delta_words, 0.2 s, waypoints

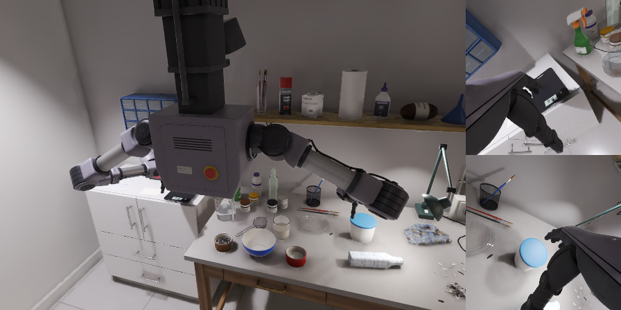R 515 743 1097, 0 100 0, 64 0 77, 96, tips 16 -23 118, 27 118 117, 5 128 120, -18 120 113, -42 113 96. L -379 738 1383, 0 100 0, -32 0 -95, 96, tips 15 12 123, 26 -105 124, 5 -106 125, -16 -106 122, -40 -102 103. Base. Camera 948, -2 38 92, 100 5 0

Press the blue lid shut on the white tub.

R right 1 up 1 near 1 tipaway 1t500499499i500500500m500500500r500500500l500502499 L right 0 B500500500
